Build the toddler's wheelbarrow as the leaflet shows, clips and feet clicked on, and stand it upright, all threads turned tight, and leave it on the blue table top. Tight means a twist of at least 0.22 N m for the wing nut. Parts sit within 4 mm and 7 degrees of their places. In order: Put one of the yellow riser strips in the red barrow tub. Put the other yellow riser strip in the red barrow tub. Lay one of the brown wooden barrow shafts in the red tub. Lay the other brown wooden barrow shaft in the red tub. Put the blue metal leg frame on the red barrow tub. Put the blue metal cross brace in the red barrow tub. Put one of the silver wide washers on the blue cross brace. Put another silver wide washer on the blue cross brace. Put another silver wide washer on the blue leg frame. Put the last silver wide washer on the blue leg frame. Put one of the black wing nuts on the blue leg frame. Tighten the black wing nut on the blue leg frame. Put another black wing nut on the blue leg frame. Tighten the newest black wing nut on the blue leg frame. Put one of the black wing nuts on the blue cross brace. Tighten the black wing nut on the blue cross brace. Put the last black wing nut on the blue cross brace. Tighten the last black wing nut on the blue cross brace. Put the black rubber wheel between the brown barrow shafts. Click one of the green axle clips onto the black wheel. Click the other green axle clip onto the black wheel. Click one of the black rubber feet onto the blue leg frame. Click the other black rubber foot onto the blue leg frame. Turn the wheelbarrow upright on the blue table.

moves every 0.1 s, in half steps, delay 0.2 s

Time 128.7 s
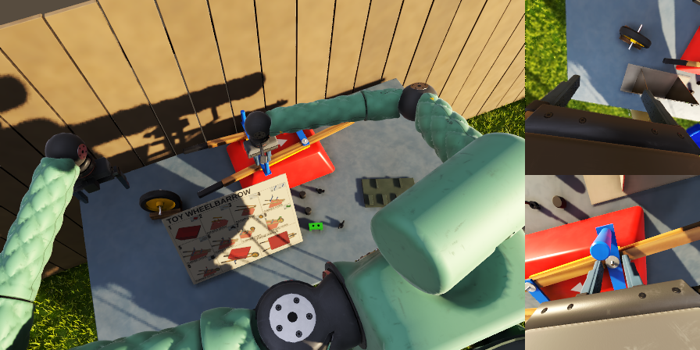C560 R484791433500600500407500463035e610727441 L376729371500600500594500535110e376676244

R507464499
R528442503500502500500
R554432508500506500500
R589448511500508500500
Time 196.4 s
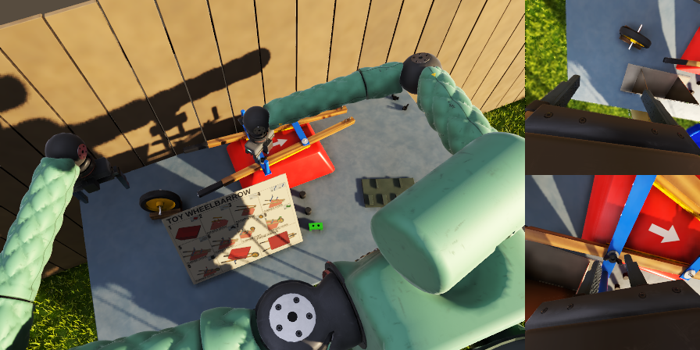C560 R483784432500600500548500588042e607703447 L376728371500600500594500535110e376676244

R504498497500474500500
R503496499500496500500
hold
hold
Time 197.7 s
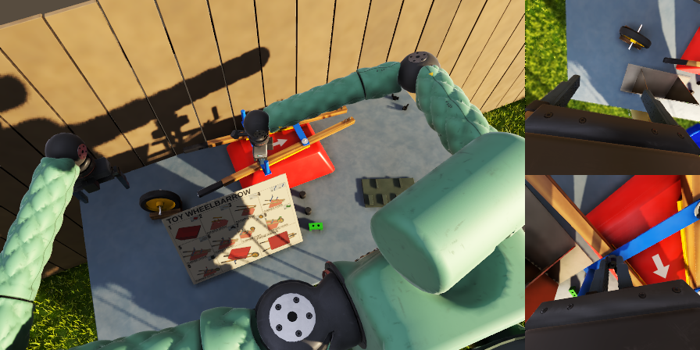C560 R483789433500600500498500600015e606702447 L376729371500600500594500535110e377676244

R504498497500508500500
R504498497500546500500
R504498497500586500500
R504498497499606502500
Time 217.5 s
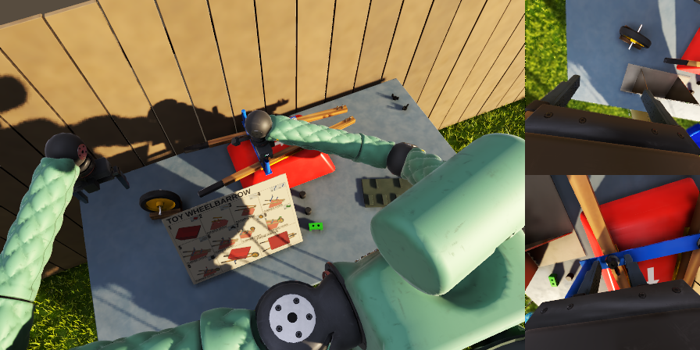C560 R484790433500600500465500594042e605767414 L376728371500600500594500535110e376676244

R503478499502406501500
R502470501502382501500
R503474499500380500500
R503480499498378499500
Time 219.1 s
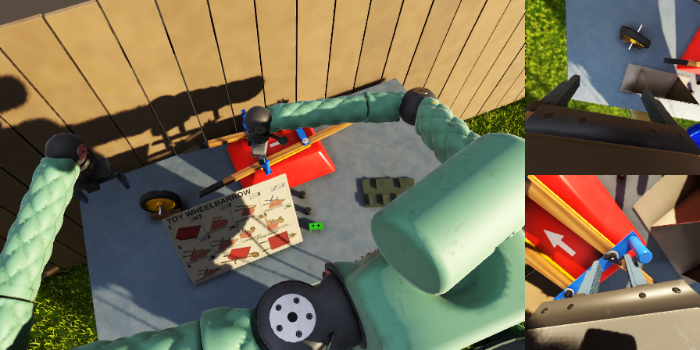C560 R484784433500600500487500401042e611730439 L376728371500600500594500535110e376676244

R501530498500500500494
R504526497
R503512499500500500460
R503500499499500502464
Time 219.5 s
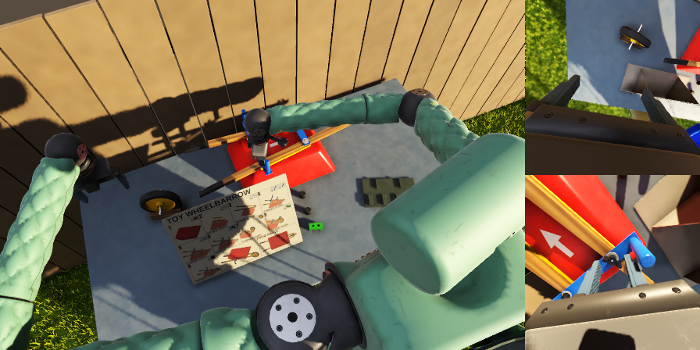C560 R484788433500600500488501401042e611732438 L376729371500600500594500535110e377676244

hold
hold
R505498498500508500500
R505498498498542499500
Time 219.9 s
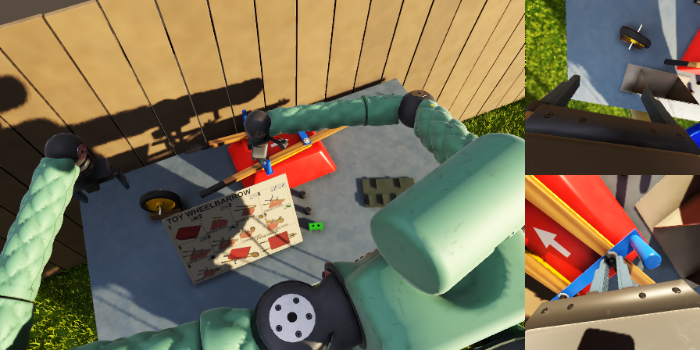C560 R484790433500600501488501401015e611732438 L376729371500600500594500535110e377676244

R505498498498578499500e488538480
R504498497497596501500
R503498495499600502500
R503498495499602502500
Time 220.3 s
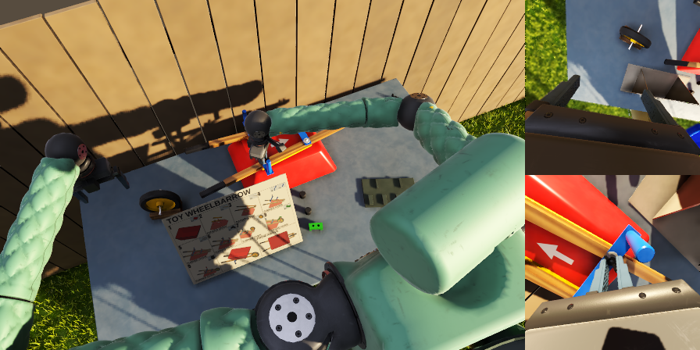C560 R484790433500600501461501408015e611736437 L376729371500600500594500535110e376676244

R501498494499596502500
R501498494499564502500
hold
hold
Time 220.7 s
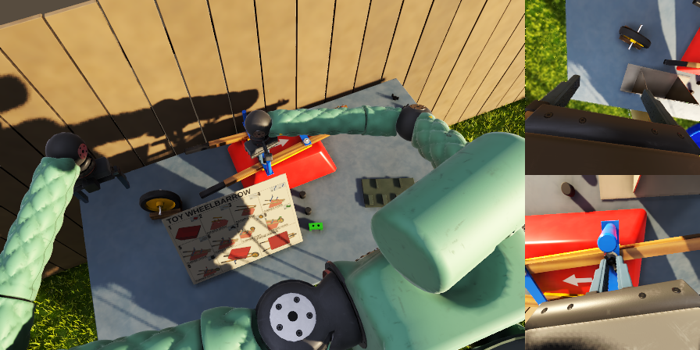C560 R484790434501600501411501453015e610744432 L376728371500600500594500535110e377676244

hold
R500498496496506503519
hold
R500498496499506502500
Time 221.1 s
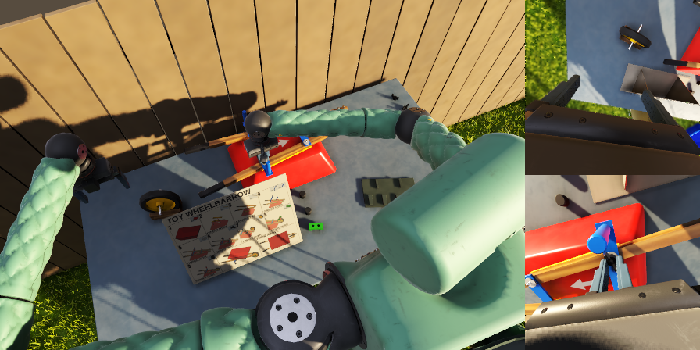C560 R484790433501600501407501462015e610745432 L376729371500600500594500535110e377676244

R503498499
R503494499
R503480499
R508462502500498500500
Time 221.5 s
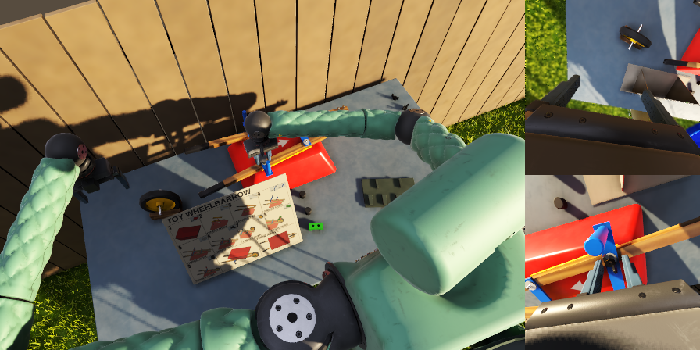C560 R484790433500600500406501465034e610746431 L376729371500600500594500535110e377676244

R527442514500490500500
R553434528500482500500
R583452544499472502500e567470519
R605480553499464502500e588476513
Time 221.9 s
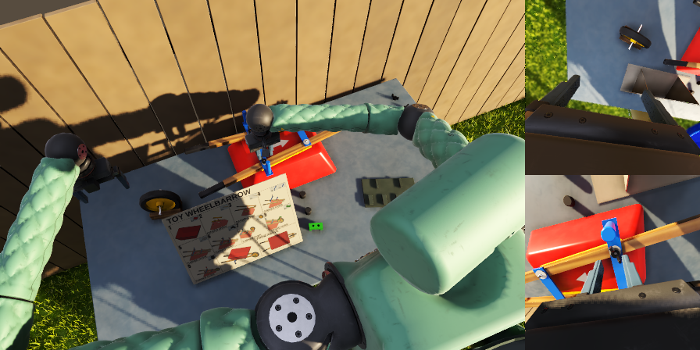C560 R487781435500600500408501460034e612742433 L376729371500600500594500535110e376676244

R616496559500460500500
R615498561500458500500
R611498559498460499500
R614498562500460500500
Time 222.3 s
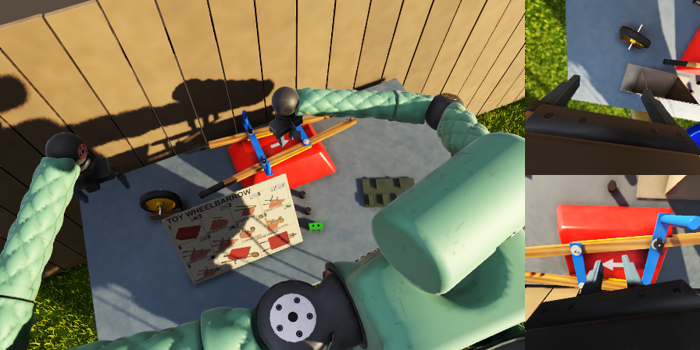C560 R509777447500600500422500438034e632736437 L376728371500600500594500535110e376676244

R611496559500460500500
R613496560500460500500
R615496561501458498500
R613498560500458500500
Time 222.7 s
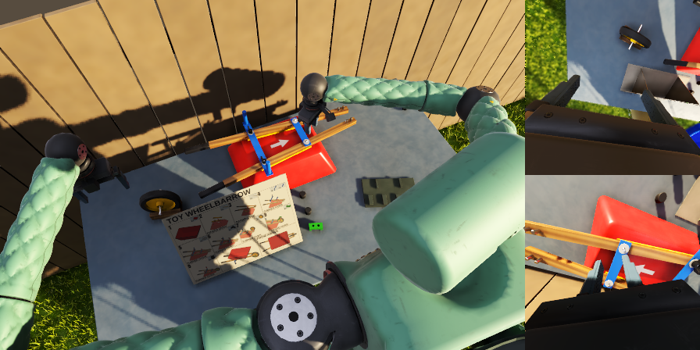C560 R532777460500600500443500418034e654729436 L376729371500600500594500535110e377676244

R615498561500460500500
R615498561500460500500
R613498560500460500500
R611498559500460500500
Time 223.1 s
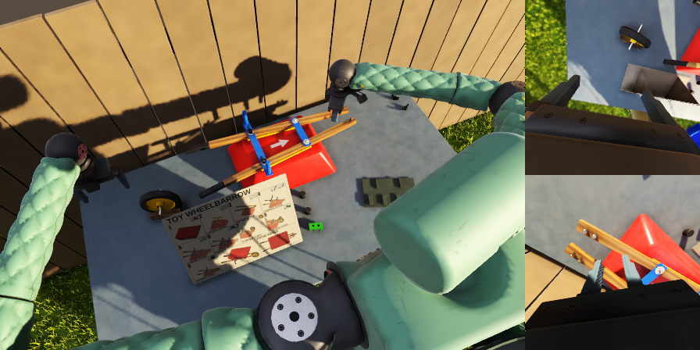C560 R556777473500600500470500405034e674721432 L376728371500600500594500535110e377676244

R615498561500458500500
R615496561500458500500
R614496562500460500500
R611498559500460500500
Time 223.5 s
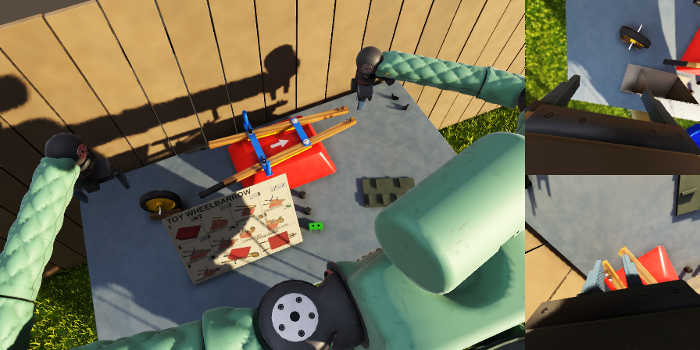C560 R579777486500600500500500400034e690715427 L376728371500600500594500535110e377676244

R611498559503460499500
R611500559503460499500
R611508559500460500500
R608522557500460500500
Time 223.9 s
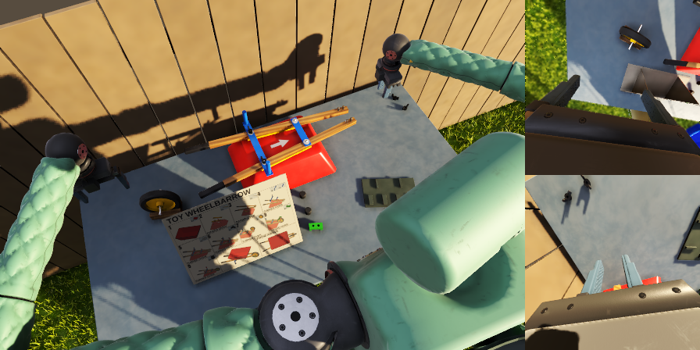C560 R603777499500600500529500404034e701709421 L376728371500600500594500535110e377676244

R603544554500464500500
R590564548500468500500
R576588540500472500500
R553604528503480499500e477530508
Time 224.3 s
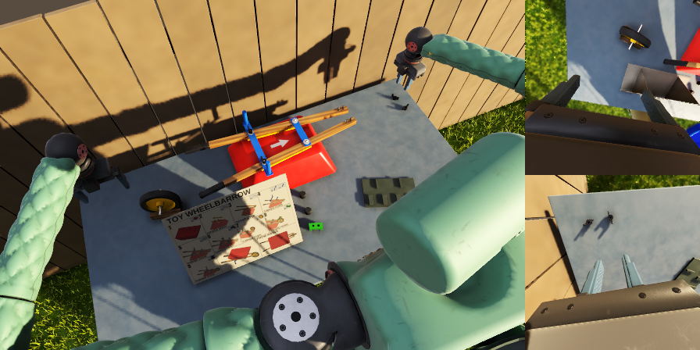C560 R625784512500600499554500416034e707707417 L376728371500600500594500535110e377676244

R535612516503488499500
R517604507500494500500
R506580501
R501550498
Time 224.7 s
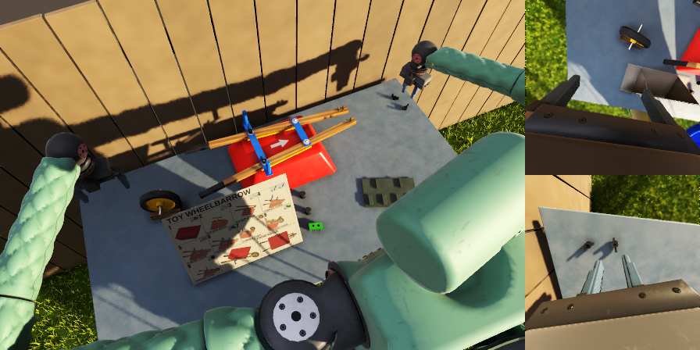C560 R635806517500600500565500424034e705712417 L376728372500600500594500535110e377676244

R501520498503500499500
hold
hold
hold
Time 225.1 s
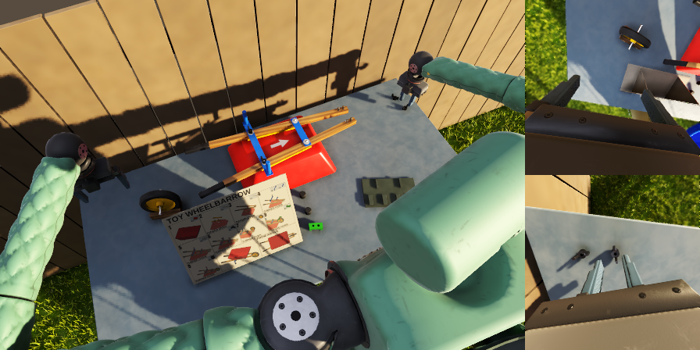C560 R636816517500600500565500424034e702718417 L376728372500600500594500535110e377676244

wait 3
R501498498
hold
R501498498
hold
